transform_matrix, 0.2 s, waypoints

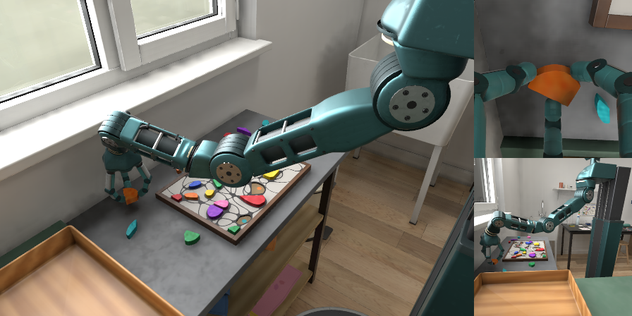R 649 180 828, 0 0 -100, -90 44 0, 39, tips 0 -27 152, 24 14 152, -24 14 152. Base. Camera -17 576 1447, 49 -65 -58, -80 -60 -1
matrix: -0.444 -0.896 0.000 0.649 -0.896 0.444 0.002 0.180 -0.002 0.001 -1.000 0.828; gripper: 0.039; thumb: 0.000 -0.027 0.152; index: 0.024 0.014 0.152; middle: -0.024 0.014 0.152
base: 0.000 0.000 0.000

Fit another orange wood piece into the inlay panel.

matrix: -0.444 -0.896 -0.004 0.612 -0.896 0.444 0.001 0.167 0.001 0.004 -1.000 0.838; gripper: 0.024; thumb: 0.000 -0.025 0.152; index: 0.020 0.011 0.151; middle: -0.020 0.011 0.151
